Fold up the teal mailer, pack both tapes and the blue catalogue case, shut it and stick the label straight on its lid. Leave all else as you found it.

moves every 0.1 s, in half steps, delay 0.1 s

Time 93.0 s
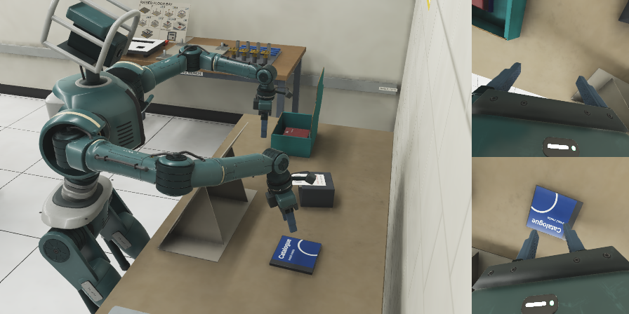C528 R534712549526597506521500402050e459646504 L524701688500600500491500400110e454641715

B500493503
hold
hold
hold
hold
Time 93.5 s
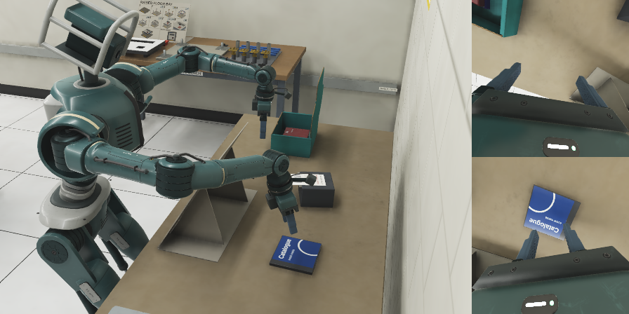C528 R534712548526597506522500402050e459646502 L523701686500600500492500400110e453641713

hold
R498532500
R498562502
R498576502
R500566500
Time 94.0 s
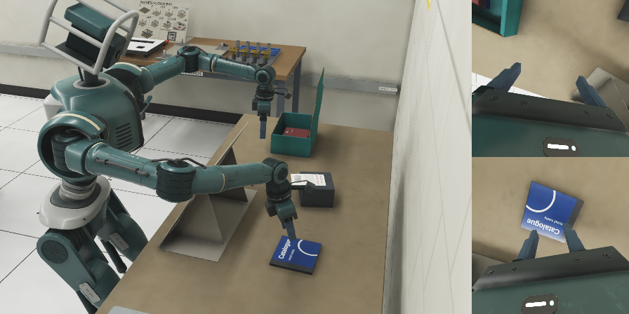C528 R533720548525597506522500402050e459649502 L523701686500600500492500400110e453641713

R498542500
hold
R500500500
hold
R502504500
R504526499
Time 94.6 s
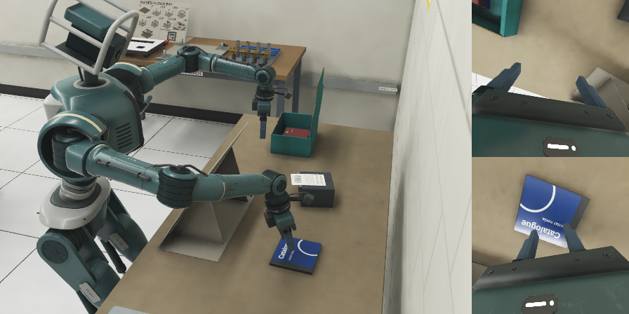C528 R533728548526597506522500402050e459654504 L523701686500600500492500400110e453641713

R505548497
R503550497
R502534498
R500516500
hold
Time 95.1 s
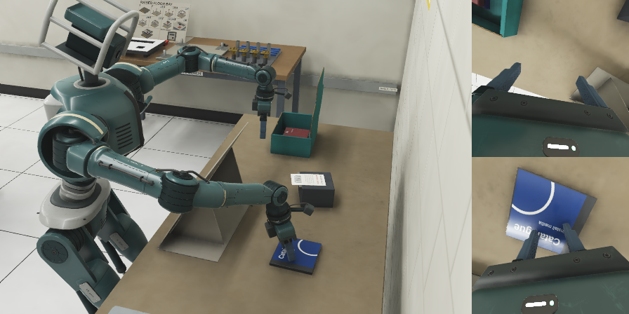C528 R534736548526596506522500402050e460659506 L523701686500600500492500400110e453641713

hold
R471508475
R444508450500498502500
R427508434
R428508436
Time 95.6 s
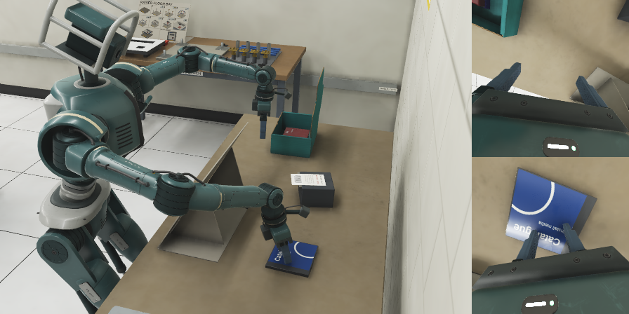C528 R529736543526596506522500403050e457658499 L523701687500600500492500400110e453641713

R428508440
R427508442
R428508447500498502500
R430508449
R429508451
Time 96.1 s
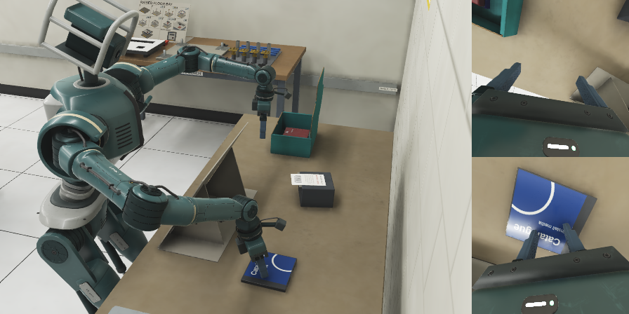C528 R512736529526596506523500403050e443655481 L523701687500600500492500400110e453641713

R429508451e440490456
R429508453e440488459
R430508457500498502500
R429508459
R431508462
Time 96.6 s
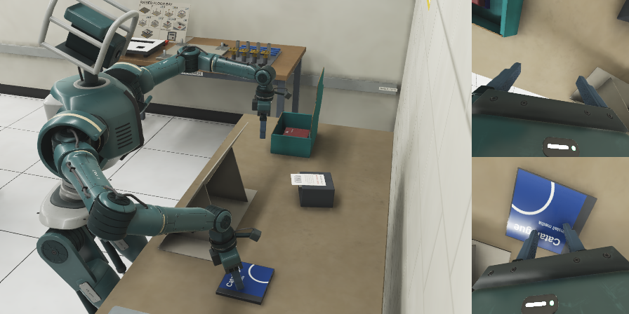C528 R495736517526596507524500403050e427652470 L523701687500600500492500400110e453641713

R430508463
R431508468
R431508470499498504500
R431508472
R431508472
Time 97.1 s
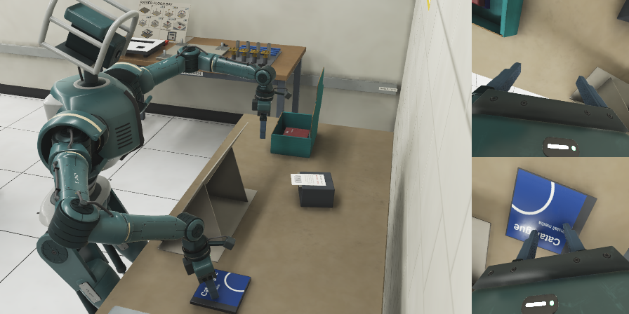C528 R478736509526596507525500403050e409651463 L523701687500600500492500400110e453641713

R432508474
R433508478500498502500
R433508480
R434508483
R438508486
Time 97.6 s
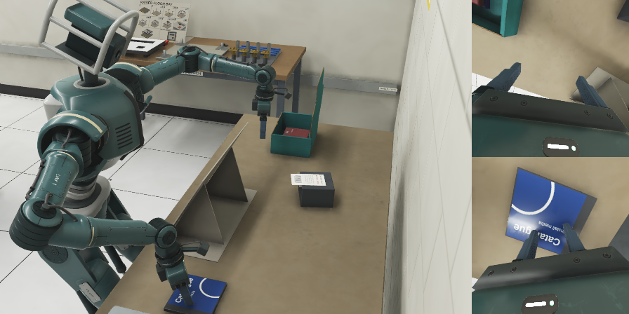C528 R462736503526596507527500404050e391651461 L523701687500600500492500400110e453641713

R459508493
R481508496
R494508499
hold
R496504499 L495500495500500500460
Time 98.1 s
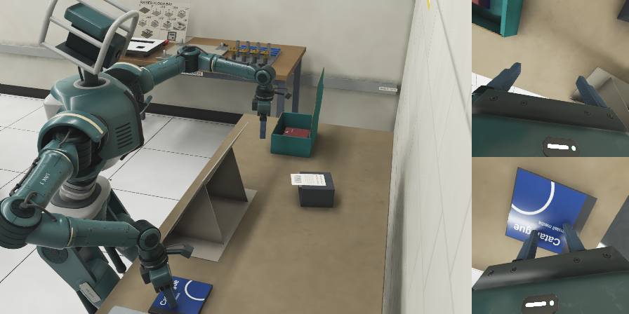C528 R454736501525596507527500404050e382650461 L523701687500600500492500400110e453641713

R496484499 L466498478500500500460
R496458499 L435498460500500500460
R500436500 L419496451500500500460
R503432503500500500460 L418498448500500500460
R522446509499506496460 L420500447500500500460
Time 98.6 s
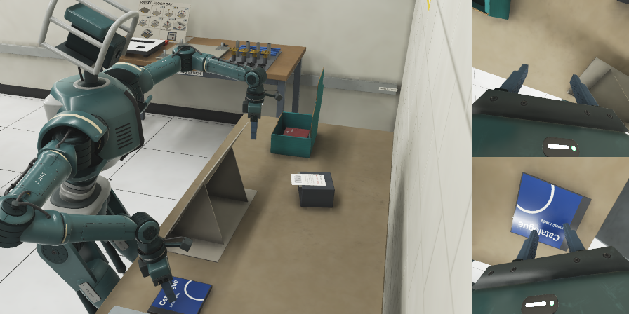C528 R453729501525597507526500404050e378649462 L512701680500600500492500400080e447641717

R541464518499514494460 L420502445500500502460
R560480524499518494463 L423502443500500502460
R573490529499518494500 L426504440500500502460
R581498533500518492500 L428508436500500500460e500494500
R585502534500518490500e603496505 L433510433498500500465
